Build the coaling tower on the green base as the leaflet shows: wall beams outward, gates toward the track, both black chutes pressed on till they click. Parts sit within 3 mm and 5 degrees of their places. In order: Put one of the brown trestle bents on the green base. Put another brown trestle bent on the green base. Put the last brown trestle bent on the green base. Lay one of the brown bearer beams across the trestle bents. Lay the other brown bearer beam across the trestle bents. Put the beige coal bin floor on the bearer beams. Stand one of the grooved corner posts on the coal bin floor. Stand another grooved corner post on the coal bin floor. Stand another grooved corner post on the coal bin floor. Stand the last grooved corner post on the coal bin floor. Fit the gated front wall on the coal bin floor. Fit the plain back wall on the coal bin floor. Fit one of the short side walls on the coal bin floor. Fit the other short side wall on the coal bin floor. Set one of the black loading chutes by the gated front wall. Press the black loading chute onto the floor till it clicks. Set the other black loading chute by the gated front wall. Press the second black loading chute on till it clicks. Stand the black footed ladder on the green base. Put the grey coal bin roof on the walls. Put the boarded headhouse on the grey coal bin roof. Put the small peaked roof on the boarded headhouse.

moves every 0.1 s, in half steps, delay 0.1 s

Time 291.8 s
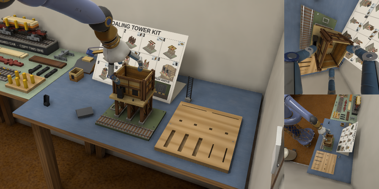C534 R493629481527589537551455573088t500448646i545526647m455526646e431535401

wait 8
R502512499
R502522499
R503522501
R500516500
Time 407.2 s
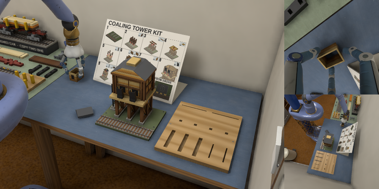C534 R428676560500600500600500507067t500459647i536521647m464521647e399551515

Rt500505500i495497500m505497500
Rt500505500i495498500m505497500
Rt500505500i495498500m505497500
Rt500505500i495498500m505497500
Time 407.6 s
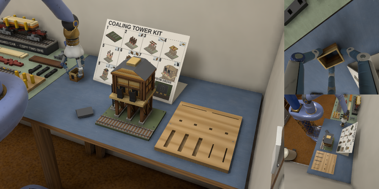C534 R428676560500600500600500507053t500465647i530517647m470517647e399551515

Rt500502499i498499499m503498499
Rt500505498i493496497m507496497
Rt500509497i488493496m512493495
R500498500t500511497i487492496m513492495
R500490500t500510497
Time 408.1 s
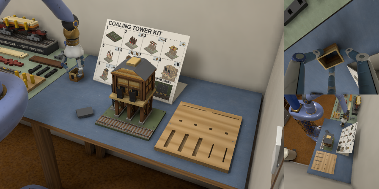C534 R428676560500600500600500507048t500467646i528516646m472516646e399551515

R500482500i491494497
R500482500t500510497i494497498m511491496
R500486500i496498498m510490496
hold
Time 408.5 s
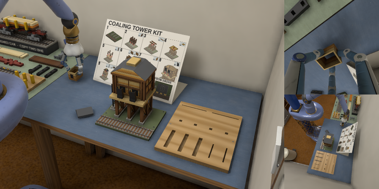C534 R428673560500600500600500507043t500468646i523513645m474517646e398549514

Rm510489496
R500498500
Rm509488496
hold
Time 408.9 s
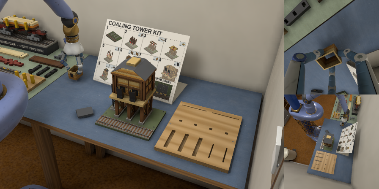C534 R428672560500600500600500507043t500468646i523513645m474517646e398548514

hold
R511490490i496498499m509487495
R524474476
R542454460
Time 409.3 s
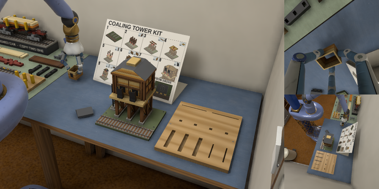C534 R429671559500600500600500507043t500468646i523513645m474516646e399548513

R557438445
R569428437
R573422432i498499499m509487495
R574420430
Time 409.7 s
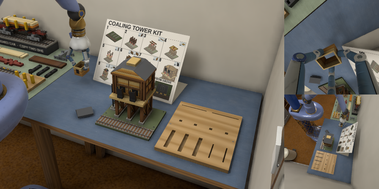C534 R441659548500600501600500506043t500468646i522513645m473516646e404537504

R576420429
R577422431496500500500
R578422430494498501500
R577422428495498503500i499498500
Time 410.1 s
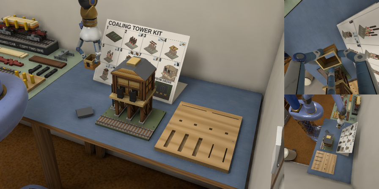C534 R457641532500600500600500507043t500468646i522513645m473515646e408527491

R577422428495500503500
R580422429492500502500
R580426429
R579428427494500501500
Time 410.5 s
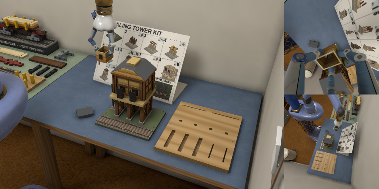C534 R473624515498600496600502507044t500468646i523513645m473515646e412523482

R580432424
R581440426
R579452427
R565478439
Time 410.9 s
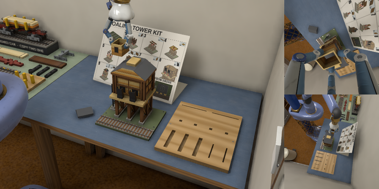C534 R491609499497600494600503507044t500468646i523513645m473515646e419523475

R546506458
R525516478i500499500
R509516491
R500510500
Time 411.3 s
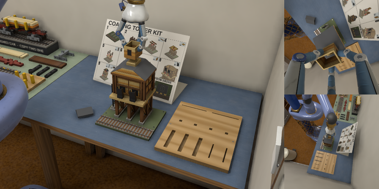C534 R501608489497600493600504507044t500468646i523513645m473515646e426527473

hold
R500500500
hold
hold
hold
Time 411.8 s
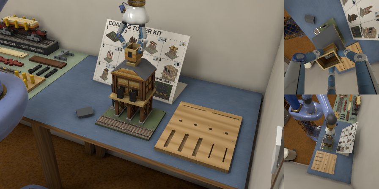C534 R501609488497600493600503507044t500468646i523513646m473515646e426527473

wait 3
R498504501501498502500
R498506501503496501500
R500508500504496500500
R500508500503496501500
R500506500
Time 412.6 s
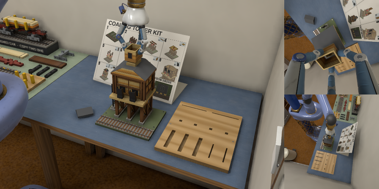C534 R501611489497600495599503510044t500468646i523513646m473515646e426527472

R500506500
R500506500
R500508500
R500508500
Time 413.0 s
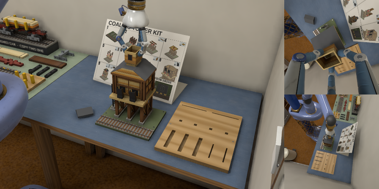C534 R501612489497600495599504511044t500468646i523513646m473515646e427527472

R500508500
R500510500
R500510500
hold
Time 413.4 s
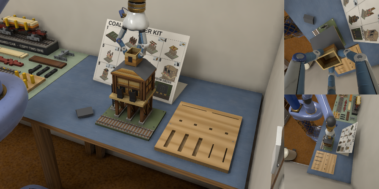C534 R501614489497600495599504511044t500468646i523513646m473515646e427528473

hold
Rt500508498m508492497
Rt500503499m503497499
Rt500499500i501500500m499500500
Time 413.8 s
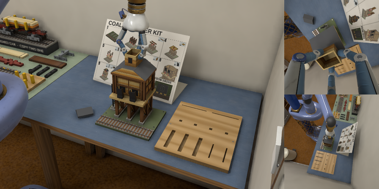C534 R501615488497600495599504511044t500468647i523513646m473516646e427528473

Rt500499500i501501500m499500500
Rt500498500i502501500m498500500
Rt500498500i503502500m498501500
Rt500494500i507504500m495502500
Rt500493500i510506501m493504500
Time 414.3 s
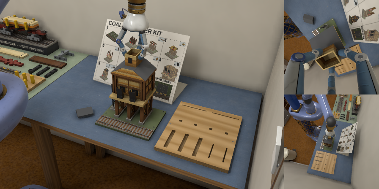C534 R501615489497600495599504511050t500465647i526514646m471517646e427528473

Rt500495500m495503500
Rt500498500m497502500
R498496501i503502500
R498482501
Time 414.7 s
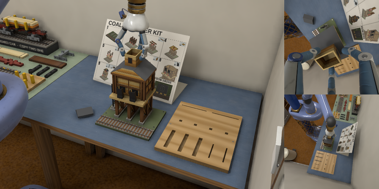C534 R501615489497600495599504511064t500459647i534519646m465520646e427528473

R496464502
R484442508502508499500
R464436517501520497500
R428474526501536497500
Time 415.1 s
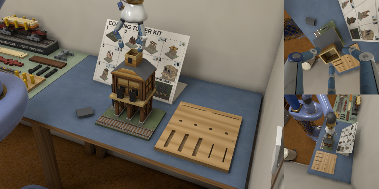C534 R499605490498600496600503506066t500459647i536520646m465520646e424525472

R405528534501548497500
R408568532502546499500
R421592526502540499500t500497500i502502500m497502500
R432606522502536499500t500495500i504503500m495503500
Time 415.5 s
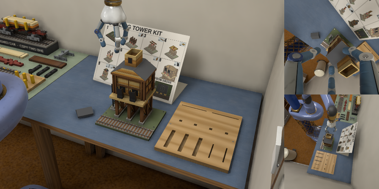C534 R480614497499600498596500473066t500459647i536520646m465520646e411518472

R439612518502532499500
R445614515504528498500
R450616513504524498500
R456616512502522499500
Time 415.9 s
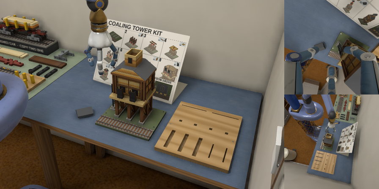C534 R467639501500600499587500451075t500454647i539523646m460523646e410520479

R463612511502520499500
R471592509502516499500
R479568504502510499500
R488542502502506499500
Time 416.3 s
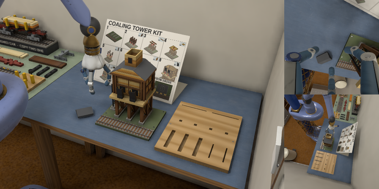C534 R459661504500600500580500440076t500454647i539523646m460523646e416529488

R494522501
R498510501
R500502500
hold
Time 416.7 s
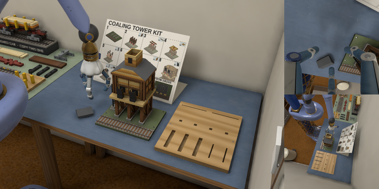C534 R458666504501600500579500438076t500454647i539523646m460523646e419533490

hold
B499501500
R500500500 B490501500
B476502499
B465504498
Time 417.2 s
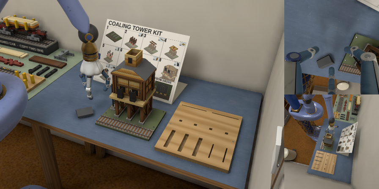C534 R458666503501600500579500438076t500454647i539523646m460523646e418533489

B461504498
B468503499
B482502499
hold
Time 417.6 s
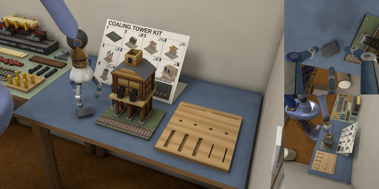C534 R450666489501600501578500438076t500454647i539523646m460523646e410533475

hold
hold
hold
hold
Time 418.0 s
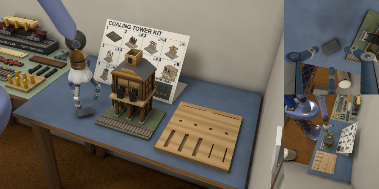C534 R449666488501600500578500438076t500454647i539523646m460523646e410533474

R500508500
R500516500
R501518502
R501512502498500501500
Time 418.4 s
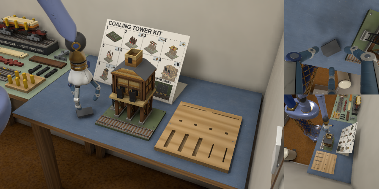C534 R449668487501600500578500438076t500454647i539523646m460523646e411534475

R500506500
hold
hold
hold
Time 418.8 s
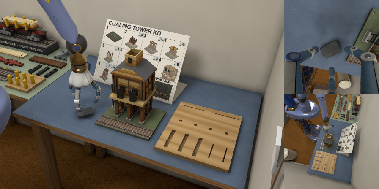C534 R449670488500600499578500438076t500454647i539523646m460523646e411535476

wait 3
R500516500503500501500
R498534501
R500544500
R500544500
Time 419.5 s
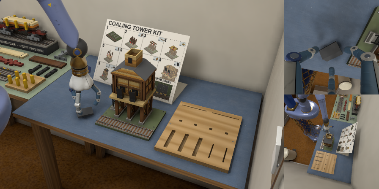C534 R449675488500600501578501438076t500454647i539523646m460523646e414538476

R502532499
R500520500
hold
R500502500500502500500
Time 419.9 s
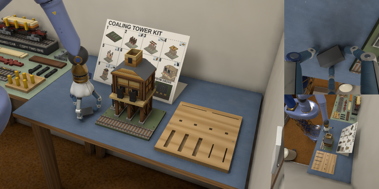C534 R449681488500600501578501438076t500454647i539523646m460523646e418543477

hold
hold
Rt500505500i496497500m504497500
hold
Rt500505500m504498500
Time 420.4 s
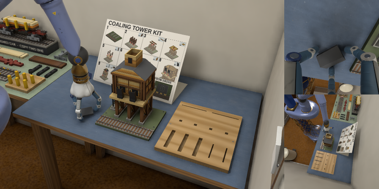C534 R449681488500600501578501437075t500455647i539523646m461523646e418543477

Rt500505500i496498500m504498500
Rt500505500i496498500m504498500
Rt500505500i496498500m504498500
Rt500505500i496498500m504498500
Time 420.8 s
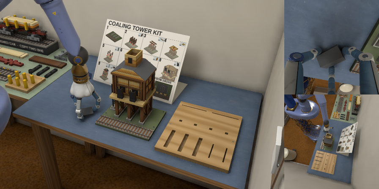C534 R449681488500600501578501437063t500462647i534520646m465520647e418543477

Rt500505500i496498500m504498500
Rt500501500i499500500m501499500
Rt500505498i494496498m506496498
Rt500509497i489493496m512493496
Rt500512496i486491495m515491495
R500494500
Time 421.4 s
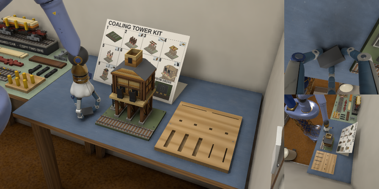C534 R449681488500600501578501437055t500465646i531518646m468519646e418543477

R500486500i487493496
R500482500
R500484500
R500490500m513491496
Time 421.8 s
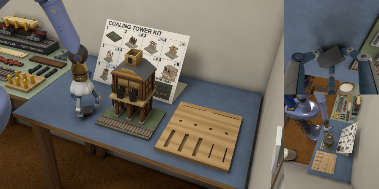C534 R449679488500600501578501437054t500466646i530518646m469519646e417542477

hold
R500498500
hold
hold
R501480502500498500500
